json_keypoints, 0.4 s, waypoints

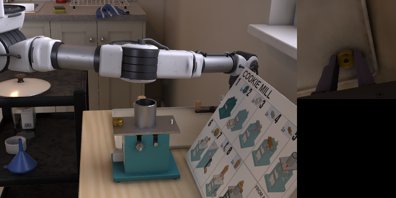R 869 -203 21, 1 0 -100, 92 -40 0, 25. Base. Camera 87 -1064 554, 45 82 -35, 88 -47 2
{"arm": {"points": [868.5, -204.0, 141.1, 848.6, -194.4, 21.0, 890.0, -212.6, 21.2]}, "base": [0.0, 0.0, 0.000]}

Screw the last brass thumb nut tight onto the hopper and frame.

{"arm": {"points": [809.2, -154.6, 213.7, 799.8, -155.0, 93.6, 819.8, -155.2, 93.7]}}
